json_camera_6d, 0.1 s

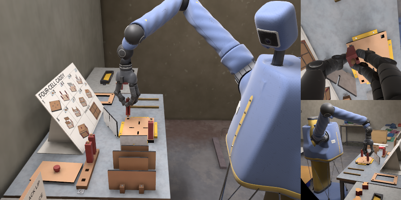R -120 12 1287, -1 91 42, 92 17 -35, 7, tips 0 -16 176, 15 20 179, -15 7 174. Base. Camera 671, 1 -91 -42
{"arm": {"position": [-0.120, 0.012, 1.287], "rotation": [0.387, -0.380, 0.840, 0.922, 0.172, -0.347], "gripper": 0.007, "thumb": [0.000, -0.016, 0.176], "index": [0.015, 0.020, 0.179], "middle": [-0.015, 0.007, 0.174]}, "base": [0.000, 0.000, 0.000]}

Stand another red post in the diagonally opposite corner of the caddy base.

{"arm": {"position": [-0.121, 0.013, 1.288], "rotation": [0.403, -0.383, 0.831, 0.915, 0.172, -0.365], "gripper": 0.000, "thumb": [0.000, -0.005, 0.172], "index": [0.015, 0.000, 0.171], "middle": [-0.015, 0.006, 0.174]}, "base": [0.000, 0.000, 0.000]}
